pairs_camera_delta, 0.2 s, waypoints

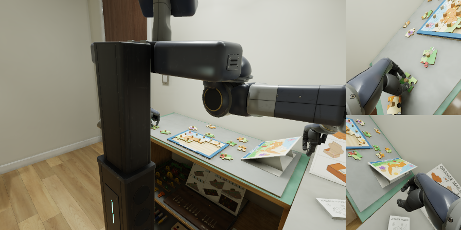R 505 131 692, -3 93 35, 30 -33 89, 12, tips 15 28 125, 15 66 126, 6 44 74, -10 40 66, -21 39 60. L -128 67 1286, 0 94 34, -89 16 -44, 6, tips 15 -31 124, 15 -61 126, 6 -43 74, -10 -40 66, -22 -39 60. Base. Camera 518, 4 -95 -32

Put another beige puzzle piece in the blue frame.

R: position x=+0 y=+0 z=+0 rotation rx=+0.0 ry=-0.2 rz=-0.1 grip=-1 thumb thumb_x=+0 thumb_y=-1 thumb_z=+0 index index_x=+0 index_y=+0 index_z=+0 middle middle_x=+0 middle_y=-1 middle_z=-1 ring ring_x=+0 ring_y=+0 ring_z=-2 little little_x=+0 little_y=+0 little_z=-1 | L: position x=-1 y=+2 z=+1 rotation rx=+0.1 ry=+0.0 rz=+0.0 grip=-6 thumb thumb_x=+0 thumb_y=-4 thumb_z=+0 index index_x=+1 index_y=+7 index_z=+0 middle middle_x=+0 middle_y=-1 middle_z=+0 ring ring_x=-1 ring_y=+0 ring_z=+0 little little_x=+0 little_y=+0 little_z=+0 | base forward=+0 left=+0 turn_left=+0.0
